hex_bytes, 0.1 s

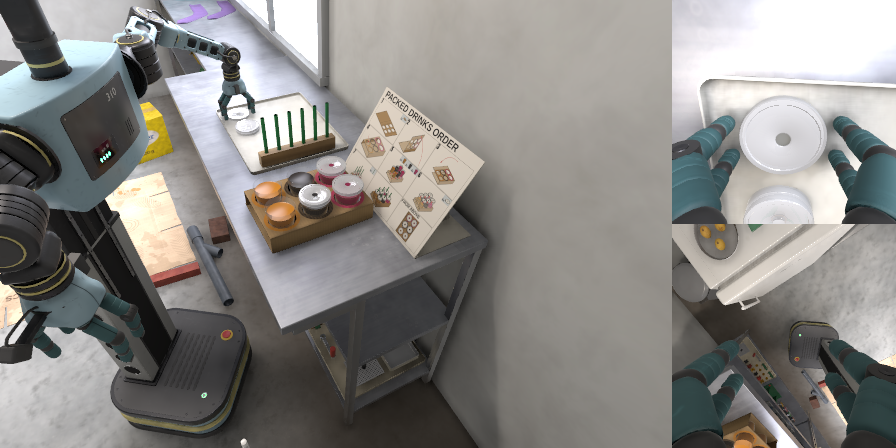R -328 509 285, 0 100 0, -100 0 5, 84, tips 18 -50 132, 19 50 131, -19 50 131, -19 -50 131. L -371 788 1420, 0 100 0, 87 0 49, 92, tips 19 54 131, 19 -54 131, -19 -53 131, -19 54 131. Base. Camera 1698, 1 70 71, 100 -1 0

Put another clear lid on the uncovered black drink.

8008008008008008003FA8008008008008008008008008008008008008027FC8058008008002D0800800800800800800800800800800800800800800800
